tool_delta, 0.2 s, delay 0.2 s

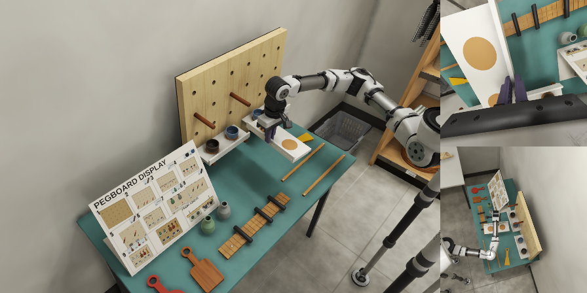R 192 799 866, 0 100 0, -78 0 -62, 8. Base. Camera 1801, 1 70 72, 100 -1 0

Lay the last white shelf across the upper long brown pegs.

R503520416500500431492 B500500500
